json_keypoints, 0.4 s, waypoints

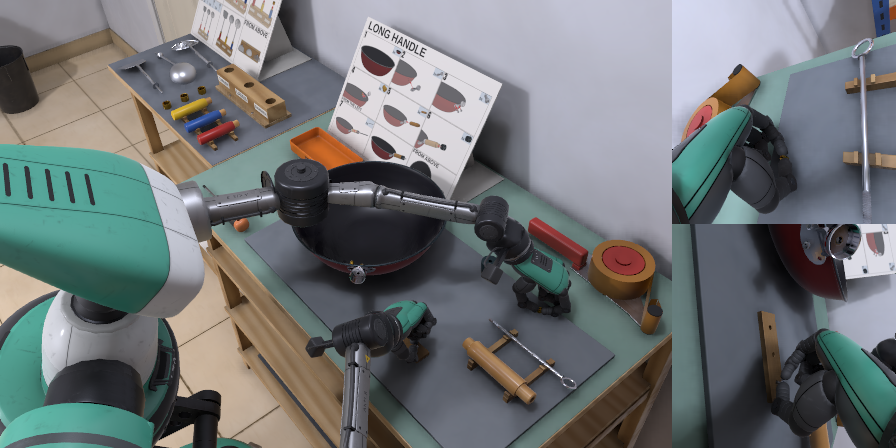R 551 83 19, 47 -7 -88, 24 97 5, 0, tips 17 36 107, 19 55 108, 6 43 73, -10 40 65, -21 39 59. L 786 136 5, 1 0 -100, -91 41 -1, 0, tips 18 -35 106, 19 -54 108, 7 -44 65, -10 -43 57, -22 -41 52. Base. Camera 425 -585 952, 1 73 -68, 99 -9 -8
{"right": {"points": [495.4, 90.9, 125.1, 548.8, 73.1, 18.7, 553.7, 92.5, 19.8], "thumb": [17.4, 35.6, 106.6], "index": [18.7, 54.9, 108.0], "middle": [5.9, 43.3, 73.0], "ring": [-10.1, 40.1, 64.9], "little": [-21.1, 39.4, 58.6]}, "left": {"points": [784.6, 137.0, 125.4, 776.5, 140.5, 5.3, 794.7, 132.3, 5.5], "thumb": [17.6, -35.3, 106.1], "index": [19.5, -54.3, 107.6], "middle": [6.6, -43.9, 65.2], "ring": [-9.9, -42.5, 57.5], "little": [-22.0, -41.4, 52.2]}, "base": [0.0, 0.0, 0.000]}

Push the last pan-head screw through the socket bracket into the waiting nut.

{"right": {"points": [494.8, 90.8, 124.4, 548.2, 73.1, 17.9, 553.2, 92.7, 19.0], "thumb": [17.5, 38.9, 105.0], "index": [19.7, 49.9, 106.0], "middle": [6.0, 43.4, 67.6], "ring": [-10.1, 40.0, 60.5], "little": [-20.3, 40.4, 55.0]}, "left": {"points": [784.8, 136.8, 124.3, 776.6, 140.4, 4.2, 794.8, 132.1, 4.4], "thumb": [18.2, -38.8, 104.4], "index": [19.2, -52.9, 106.5], "middle": [6.5, -43.9, 65.6], "ring": [-10.0, -41.8, 58.2], "little": [-21.3, -41.0, 52.8]}}
